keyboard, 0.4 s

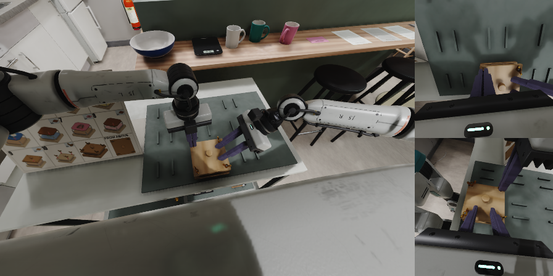R 49 454 231, -65 75 -12, -19 0 98, 38. L -56 447 266, 0 100 0, 96 0 27, 2. Base. Head -10 57. Camera 528, 0 84 54, 100 0 0

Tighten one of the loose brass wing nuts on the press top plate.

L> d1 e13
